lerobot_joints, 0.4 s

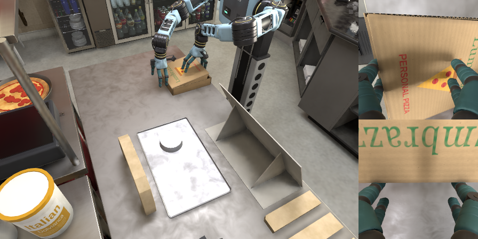R joints 69 1 -77 52 61 -83 -37, 571 2 45, 11 0 -99, 4 100 0, 104, tips 18 -60 130, 19 60 131, -19 60 131, -19 -60 131. L joints 97 26 -113 122 72 -71 -83, 374 47 80, 20 -1 -98, 98 -4 20, 108, tips 18 60 131, 19 -64 130, -19 -64 130, -19 60 131. Torso joints 758. Base. Camera 945 963 811, -31 -60 -73, -89 46 0
{"right_j1.pos": 69.5, "right_j2.pos": 0.7, "right_j3.pos": -77.4, "right_j4.pos": 52.0, "right_j5.pos": 61.4, "right_j6.pos": -82.7, "right_j7.pos": -37.4, "right_grip.pos": 93, "right_thumb_x.pos": 18.4, "right_thumb_y.pos": -59.6, "right_thumb_z.pos": 130.4, "right_index_x.pos": 18.6, "right_index_y.pos": 60.4, "right_index_z.pos": 131.2, "right_middle_x.pos": -18.6, "right_middle_y.pos": 60.4, "right_middle_z.pos": 131.0, "right_ring_x.pos": -18.6, "right_ring_y.pos": -60.3, "right_ring_z.pos": 131.3, "left_j1.pos": 97.0, "left_j2.pos": 26.2, "left_j3.pos": -113.4, "left_j4.pos": 122.1, "left_j5.pos": 72.1, "left_j6.pos": -70.6, "left_j7.pos": -82.6, "left_grip.pos": 96, "left_thumb_x.pos": 18.5, "left_thumb_y.pos": 60.0, "left_thumb_z.pos": 131.2, "left_index_x.pos": 18.6, "left_index_y.pos": -63.9, "left_index_z.pos": 129.9, "left_middle_x.pos": -18.6, "left_middle_y.pos": -64.0, "left_middle_z.pos": 130.0, "left_ring_x.pos": -18.6, "left_ring_y.pos": 60.2, "left_ring_z.pos": 131.5, "t1.pos": 757.5, "forward.pos": 0.0, "left.pos": 0.0, "turn_left.pos": 0.0}

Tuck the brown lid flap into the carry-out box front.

{"right_j1.pos": 69.4, "right_j2.pos": 0.8, "right_j3.pos": -77.5, "right_j4.pos": 52.6, "right_j5.pos": 61.5, "right_j6.pos": -82.9, "right_j7.pos": -37.3, "right_grip.pos": 94, "right_thumb_x.pos": 19.4, "right_thumb_y.pos": -59.6, "right_thumb_z.pos": 131.4, "right_index_x.pos": 18.6, "right_index_y.pos": 61.2, "right_index_z.pos": 131.0, "right_middle_x.pos": -18.6, "right_middle_y.pos": 60.7, "right_middle_z.pos": 131.3, "right_ring_x.pos": -18.6, "right_ring_y.pos": -60.5, "right_ring_z.pos": 131.2, "left_j1.pos": 94.9, "left_j2.pos": 26.2, "left_j3.pos": -112.3, "left_j4.pos": 117.8, "left_j5.pos": 79.4, "left_j6.pos": -70.2, "left_j7.pos": -88.8, "left_grip.pos": 80, "left_thumb_x.pos": 18.5, "left_thumb_y.pos": 60.4, "left_thumb_z.pos": 130.5, "left_index_x.pos": 18.6, "left_index_y.pos": -51.2, "left_index_z.pos": 133.1, "left_middle_x.pos": -18.6, "left_middle_y.pos": -51.2, "left_middle_z.pos": 133.1, "left_ring_x.pos": -18.6, "left_ring_y.pos": 60.5, "left_ring_z.pos": 131.4, "t1.pos": 757.5, "forward.pos": 0.0, "left.pos": 0.0, "turn_left.pos": 0.0}
